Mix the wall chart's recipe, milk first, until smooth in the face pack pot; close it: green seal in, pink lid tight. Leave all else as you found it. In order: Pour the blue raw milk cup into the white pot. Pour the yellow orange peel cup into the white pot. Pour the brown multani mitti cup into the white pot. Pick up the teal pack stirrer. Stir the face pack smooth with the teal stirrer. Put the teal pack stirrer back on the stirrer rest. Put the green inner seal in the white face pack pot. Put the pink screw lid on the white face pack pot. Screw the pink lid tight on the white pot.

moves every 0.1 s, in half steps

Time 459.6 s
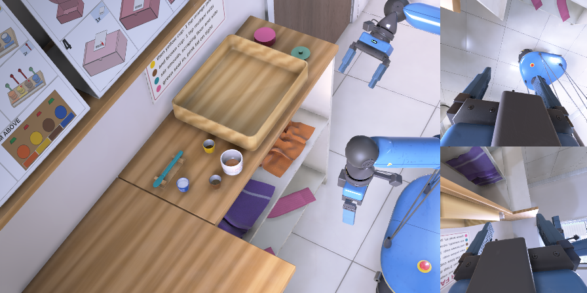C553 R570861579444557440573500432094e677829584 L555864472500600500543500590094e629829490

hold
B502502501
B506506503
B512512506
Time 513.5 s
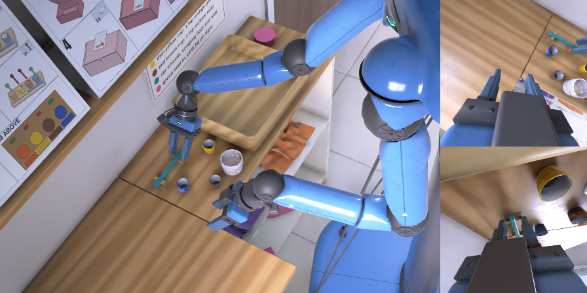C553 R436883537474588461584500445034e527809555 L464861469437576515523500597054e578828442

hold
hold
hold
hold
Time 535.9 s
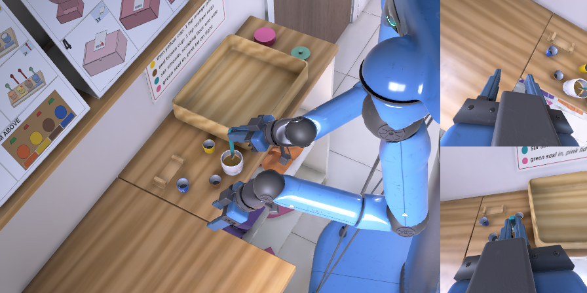C553 R477854530422547541546500589011e588830553 L464861469437576515523500597054e578828442

hold
hold
hold
R519498484
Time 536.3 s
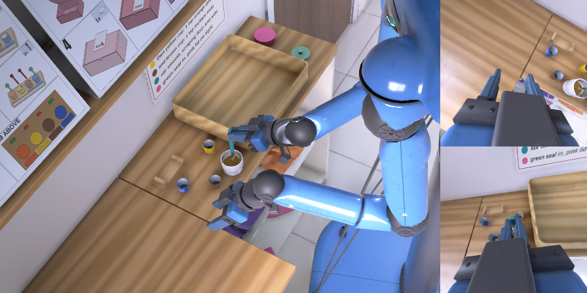C553 R478854530422547541546500589011e588830553 L464861469437576515523500597054e578828442

R532496465
R514496456
R486498458
R460498476
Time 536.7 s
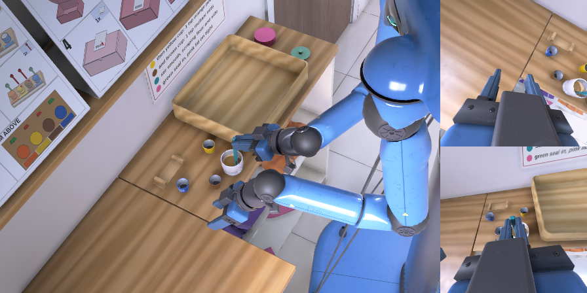C553 R480854522422547541546500589011e585830551 L464861469437576515523500597054e578828442

R444500500
R451500528
R473498548
R506496547
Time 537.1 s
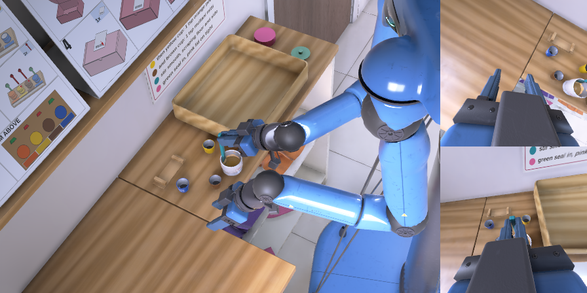C553 R470854527422548541546500589011e582830548 L463862469437576515523500597054e578828442

R534496534
R552498509
R554498482
R537498458
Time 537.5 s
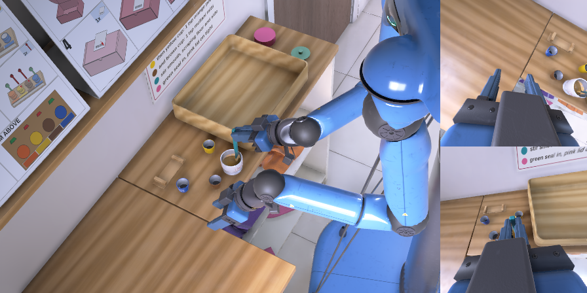C553 R480853529422547541546500589011e589829554 L464861469437576515523500597054e578828442

R511498449
R477498459
R452498480
R445498509
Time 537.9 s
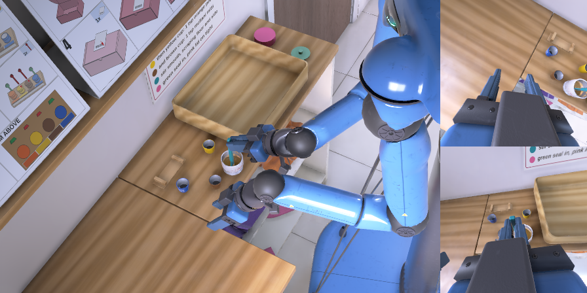C553 R475853521422547541547500588011e583830549 L464861469437576515523500597054e578828442

R450498535
R480496548
R509496548
R541498528
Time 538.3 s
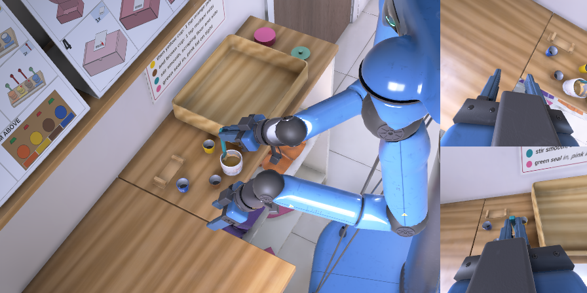C553 R472852531422547541546500589011e584830550 L464861469437576515523500597054e578828442

R557498502
R552500475
R534502455
R501504451
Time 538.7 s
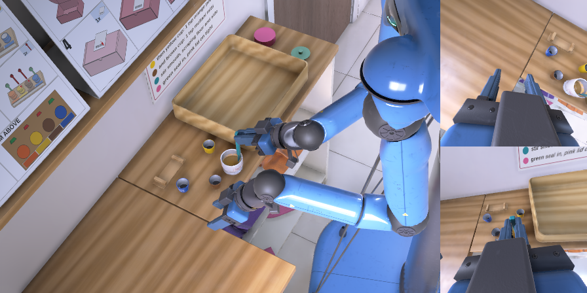C553 R482852526421547541546500589011e588830554 L464861469437576515523500597054e578828442

R472504462
R451502488
R444502513
R458500538
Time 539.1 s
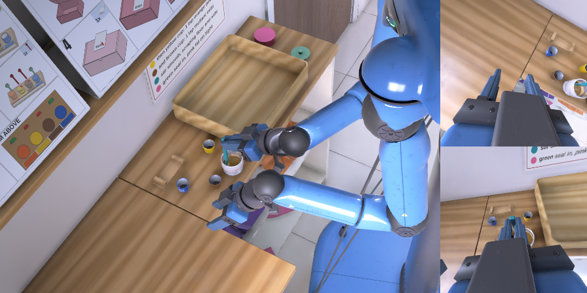C553 R473853522422547541547500588011e581829548 L464861469437576515523500597054e578828442

R483500549
R518502543
R544502525
R555500497
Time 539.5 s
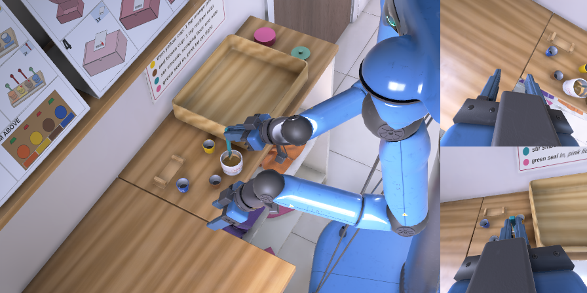C553 R477854531422547541546500589011e587830552 L464861469437576515523500597054e578828442

R549500472
R523502455
R496504454
R467504468
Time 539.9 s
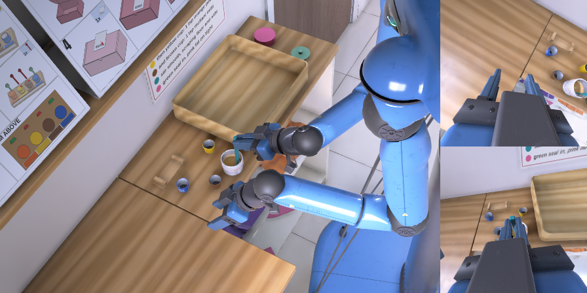C553 R480854522422546541546500589011e586830552 L464861469437576515523500597054e578828442

R449502489
R451502518
R466502538
R496500545
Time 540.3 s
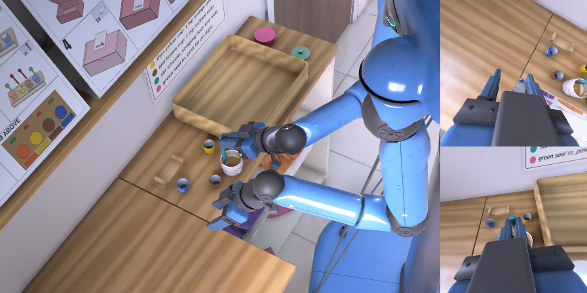C553 R471855525422547541546500589011e582830548 L464861469437576515523500597054e578828442

R523500541
R542502518
R552502494
R539500470
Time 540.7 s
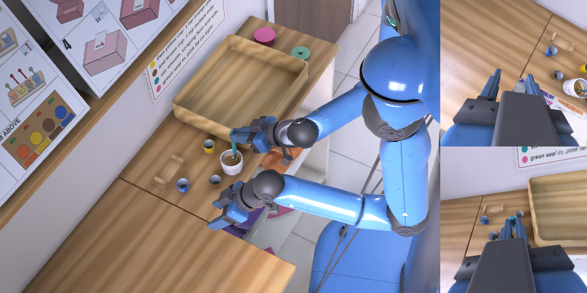C553 R480855529421547541546501589011e589830553 L464861469437576515523500597054e578828442

R518500458
R489502462
R467502475
R475502488499500497500
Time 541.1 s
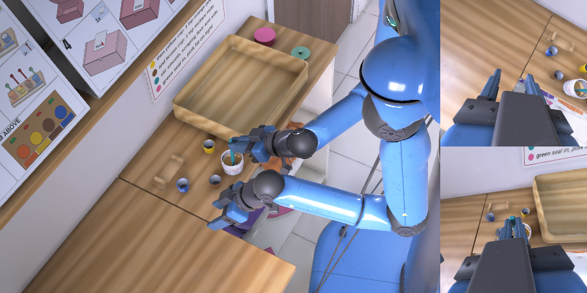C553 R477855522422547541547500589011e584830550 L464861469437576515523500597054e578828442

hold
hold
hold
hold
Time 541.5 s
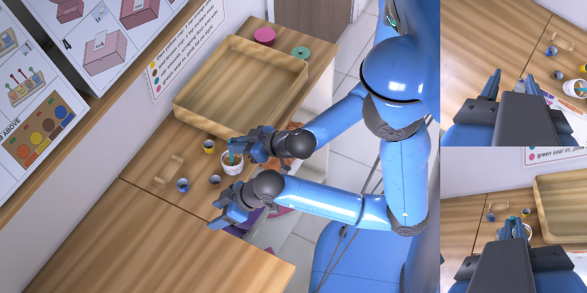C553 R477855522422547541546499589011e583830549 L464861469437576515523500597054e578828442

hold
R498500499
R500500500
R512500507
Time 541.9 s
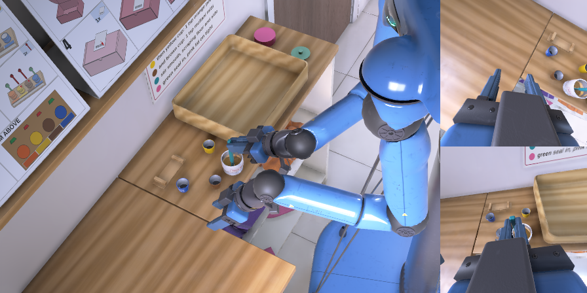C553 R477855522422547541546499589011e583830549 L464861469437576515523500597054e578828442

R528502515
R522500527
R500500539
R476500534
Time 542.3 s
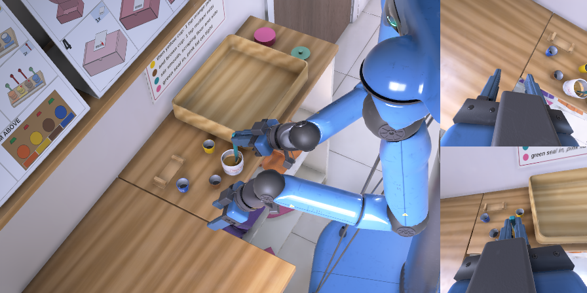C553 R479856528422548541546500589011e588830553 L464861469437576515523500597054e578828442

R461500517
R464498495
R477500476
R497500469
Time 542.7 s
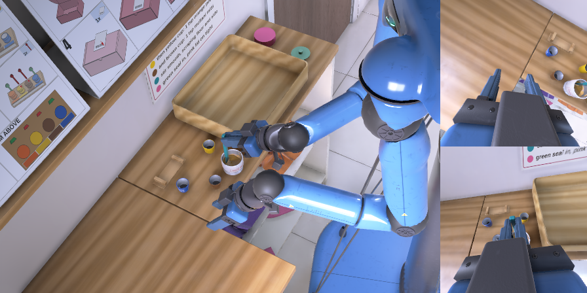C553 R473856526422547541546500589011e584830550 L463861469437576515523500597054e578828442

R515498472
R525498484
R530500499
R524500511
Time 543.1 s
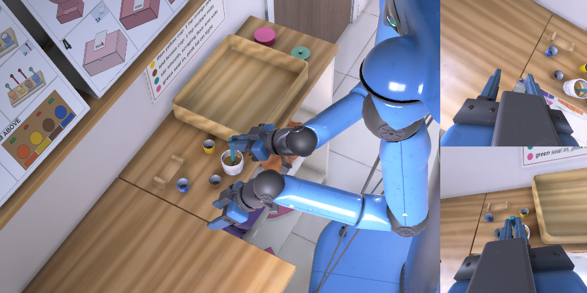C553 R478856524422547541546500589011e585830551 L464861469437576515523500597054e578828442

R515498523
R498498529
R479500528
R467500513
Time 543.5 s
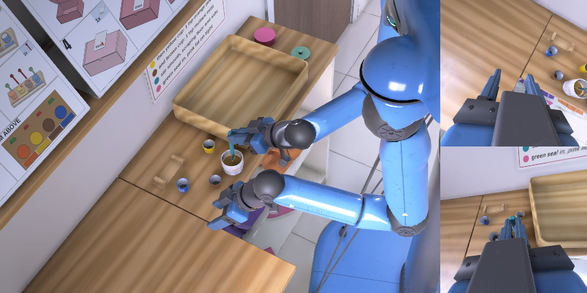C553 R476855529422547541546500589011e587830552 L464861469437576515523500597054e578828442

R462498494
R475498476
R494498459
R519498460
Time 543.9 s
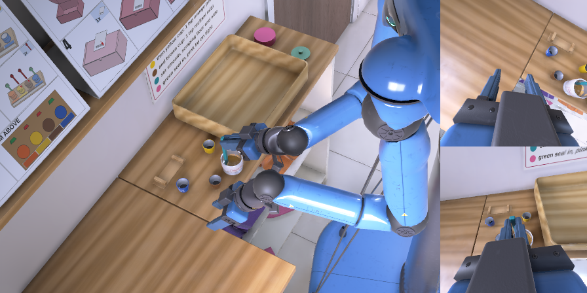C553 R472855523422547541547499589011e582830548 L464861469437576515523500597054e578828442

R540498474499500502500
R547498501
R540498524
R515498540
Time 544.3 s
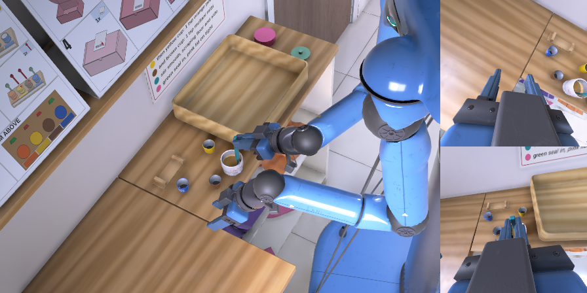C553 R481855525422547541546500589011e587830552 L464861469437576515523500597054e578828442

R487498546
R464498533
R450498513
R454498487
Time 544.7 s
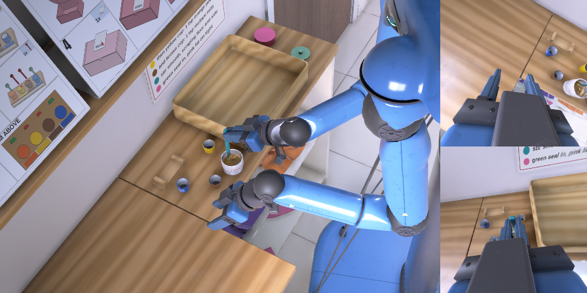C553 R473854530422547541547500588011e586830551 L464861469437576515523500597054e578828442

R471498463
R503498454
R532496456
R549496478
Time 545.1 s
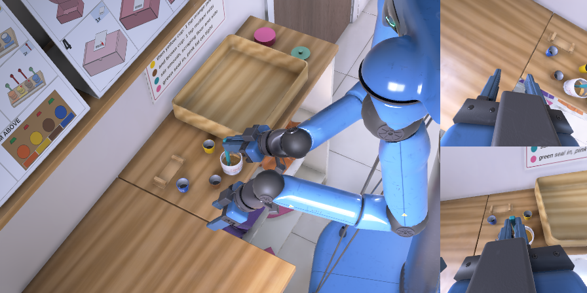C553 R475854521422547541547500589011e582830548 L463861469437576515523500597054e578828442

R554498503
R536500529
R510500547
R480498546
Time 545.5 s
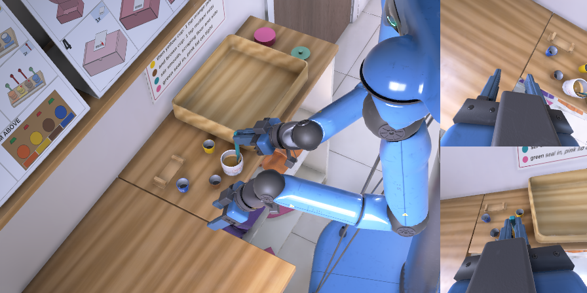C553 R481854528422547541546500589011e589830554 L464861469437576515523500597054e578828442

R455498534
R448498506
R457500479
R484500462
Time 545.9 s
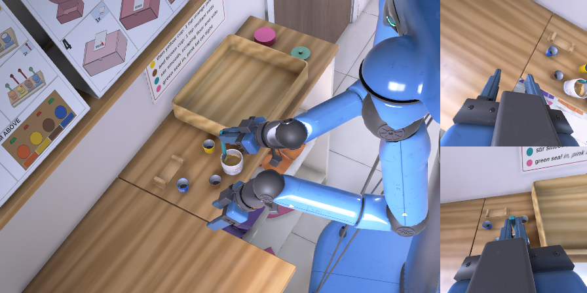C553 R471854528422547541547500588011e583830550 L464861469437576515523500597054e578828442

R514502458
R532502472
R540502491
R531502509
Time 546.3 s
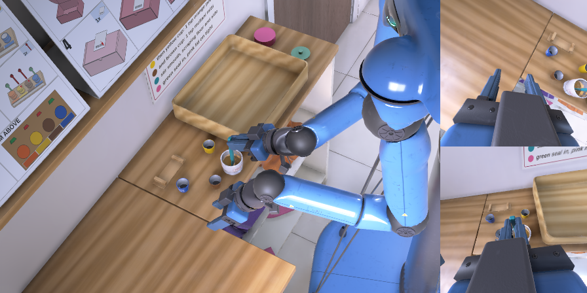C553 R477854523422547541546500589011e584830550 L464861469437576515523500597054e578828442

R513502522
R496504522
R485504516
R486502508
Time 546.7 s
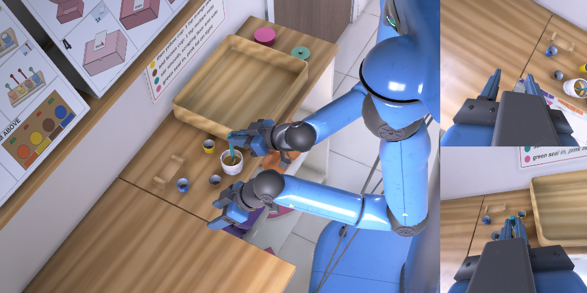C553 R477855527422547541547500588011e586830552 L464861469437576515523500597054e578828442

hold
hold
hold
hold
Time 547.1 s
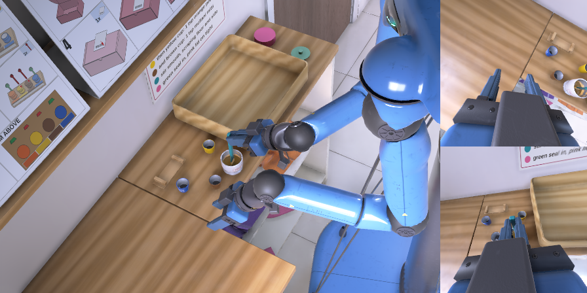C553 R476855527422547541547500588011e586830551 L464861469437576515523500597054e578828442

hold
hold
R501490498
R501478498
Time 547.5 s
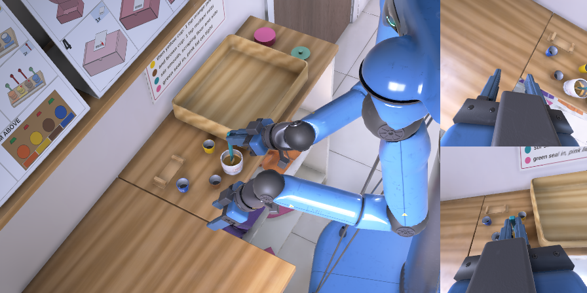C553 R476853527422547541546500589011e586830551 L464861469437576515523500597054e578828442

R500464500
R499452502
R499446502494504498500
R497450501484512496500
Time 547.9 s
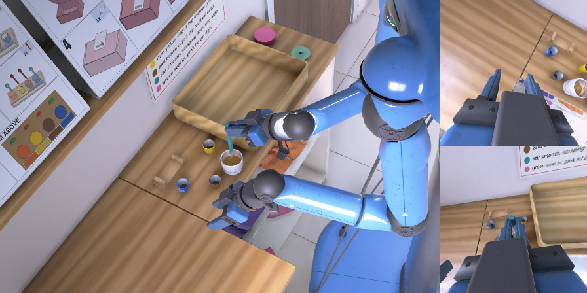C553 R476843527423549541548503587011e585830551 L464861469437576515523500597054e578828442

R487466506467526492500
R475484510451538488500
R465498513446542486500
R461506513444542485500
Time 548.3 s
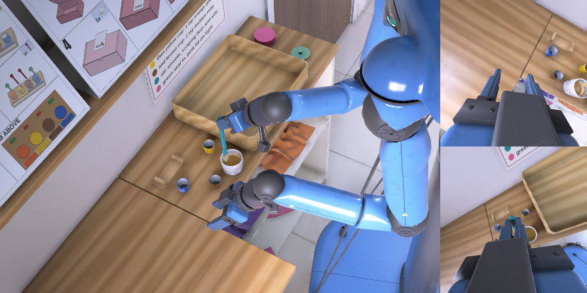C553 R470840529440570538571525565011e573829544 L464861469437576515523500597054e578828442

R458514514444544485500
R456522513444544485500
R455528513444542485500
R452534509446542486500
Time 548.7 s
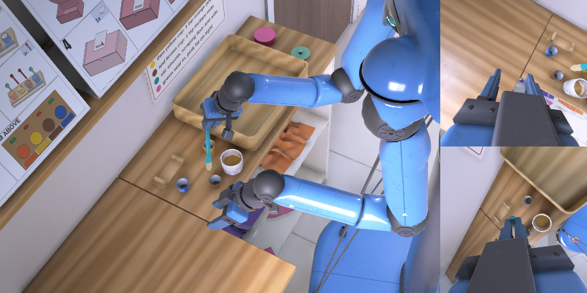C553 R460846532460589520590535524011e557825541 L464861469437576515523500597054e578828442

R450542509445542488500
R449548511443542487500
R446556512443542487500
R447564510445542488500
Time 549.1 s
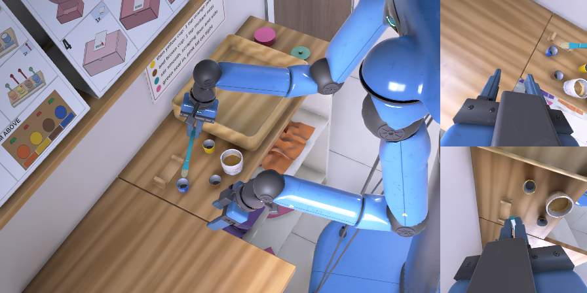C553 R449857534473596491595525480011e544820546 L464861469437576515523500597054e578828442

R447574510445542488500
R445582509447540488500
R454580508454534491500
R466572506466526494500
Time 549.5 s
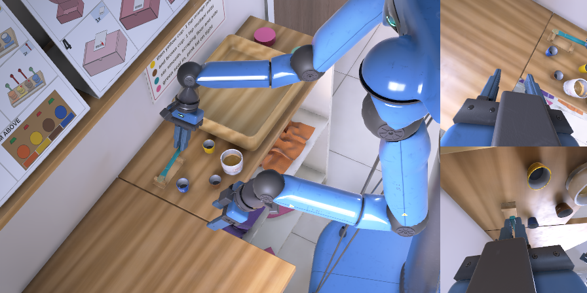C553 R438875536475590464586503449011e533813553 L464861469437576515523500597054e578828442

R479558505484514498500
R490542503
R498526499501500503500
R500512500
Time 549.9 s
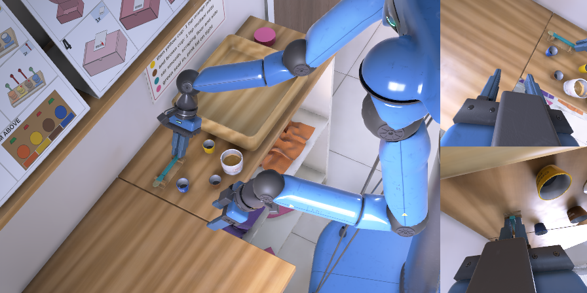C553 R436883537474588461584500445011e528809555 L464861469437576515523500597054e578828442

R500504500500500500500
R500502500
hold
hold
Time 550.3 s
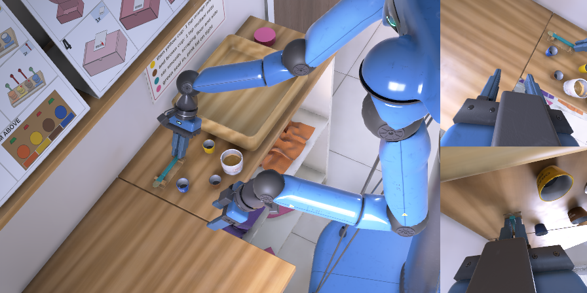C553 R436883537474588460584500445011e527809555 L464861469437576515523500597054e578828442

R500500500500500500523
hold
hold
hold
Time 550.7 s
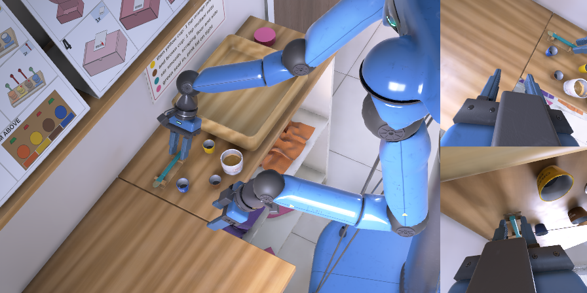C553 R435883537474588460584500445034e527809555 L464861469437576515523500597054e578828442

hold
hold
R502496501
R505484504
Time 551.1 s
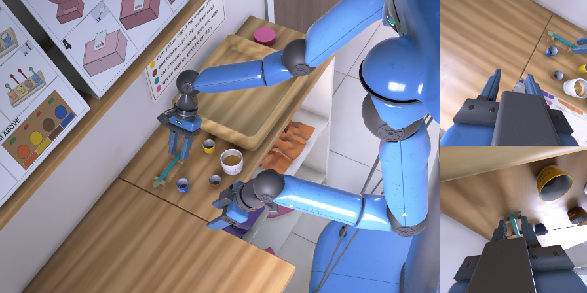C553 R436882537474588460584500445034e527809555 L464861469437576515523500597054e578828442

R505470508
R510448514
R516430521
R529424530
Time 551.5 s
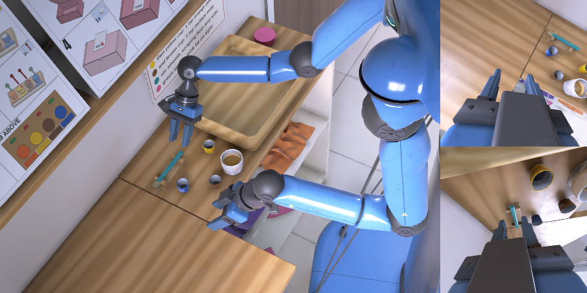C553 R438870541474588461584500445034e532813556 L464861469437576515523500597054e578828442

R544432542502498501500
R563448560509486504500
R580462575517474506500
R590472583524466509500
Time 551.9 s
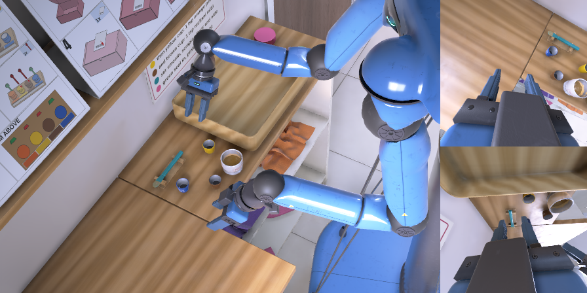C553 R453859555475590466590509457034e543819559 L464861469437576515523500597054e578828442

R592480584528460511500
R591486586530456511500
R591488586532454512500
R590492585534452513500
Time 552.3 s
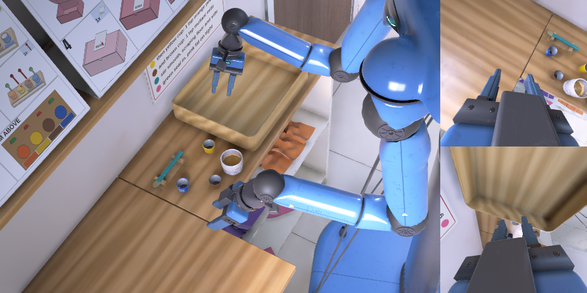C553 R473856574474594479597525492034e558825560 L464861469437576515523500597054e578828442

R589496587536452513500
R591500588536450513500
R591502588537450514500
R589506587537448514500
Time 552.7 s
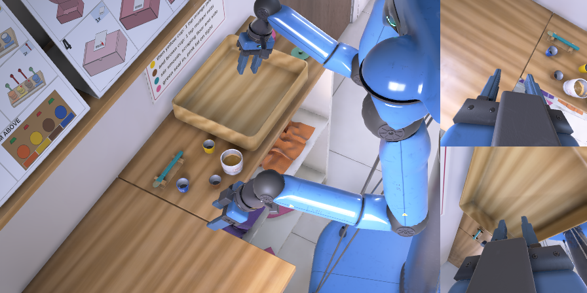C553 R490855591469595492590532529034e573829558 L464861469437576515523500597054e578828442

R589508587537448514500
R589512587539448515500
R587518586539448515500
R586522584539448515500
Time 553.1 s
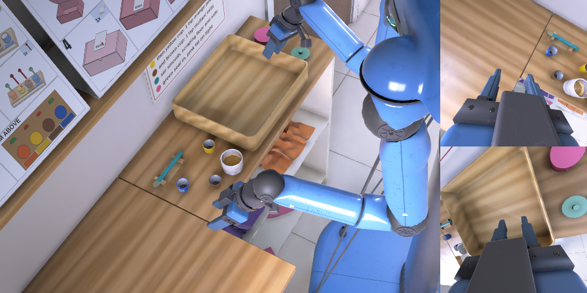C553 R511858612457590505563526573034e585830551 L464861469437576515523500597054e578828442

R584526583539448515500
R584532583537450514500
R583538581536454513500
R574538571530462511500
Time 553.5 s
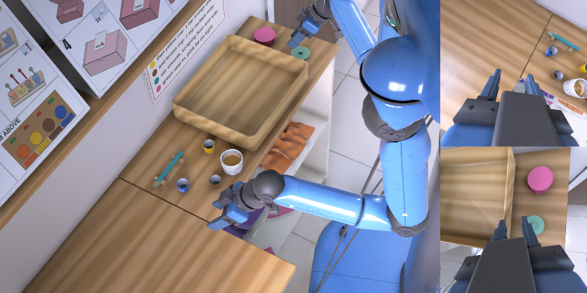C553 R529865629444582510530509595034e586830548 L464861469437576515523500597054e578828442

R561536559524470509500
R544528542517480506500
R527518525509488504500
R513510511
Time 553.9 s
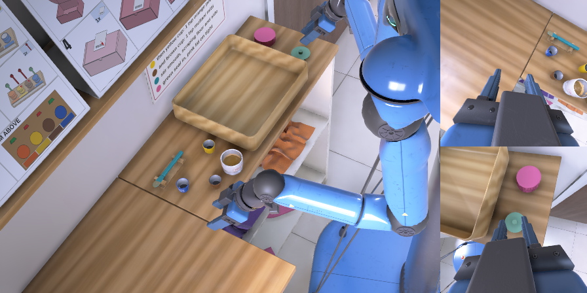C553 R538871637439579510516500599034e585830552 L464861469437576515523500597054e578828442

hold
hold
hold
hold
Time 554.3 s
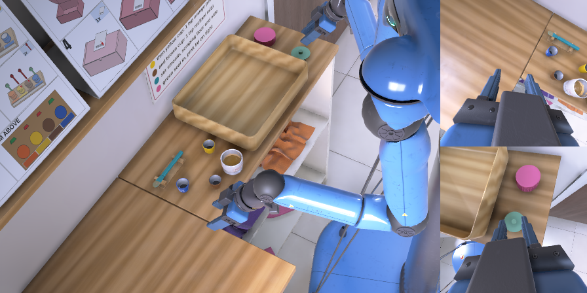C553 R538871637439579510516500599034e585830552 L464861469437576515523500597054e578828442

R498512499
R496526499
R493538497
R488546498
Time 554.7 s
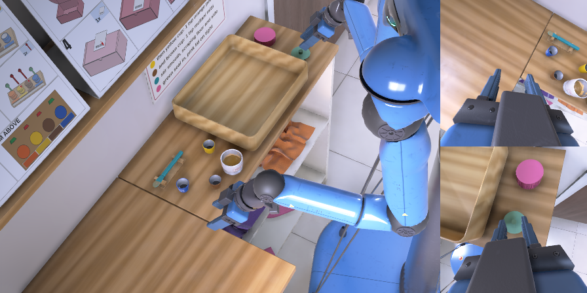C553 R536877637439579510516500599034e585830552 L464861469437576515523500597054e578828442

R483544500
R482534502
R489522502
R493512502
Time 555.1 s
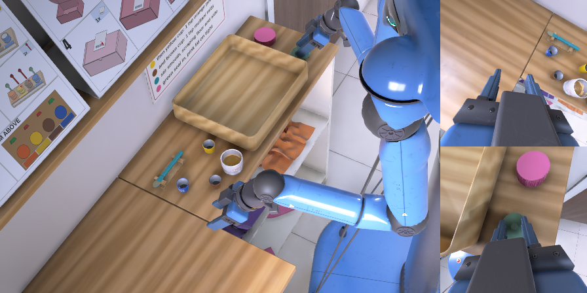C553 R533884637439579510516500599034e585830553 L464861469437576515523500597054e578828442

hold
hold
hold
R500500500500500500466
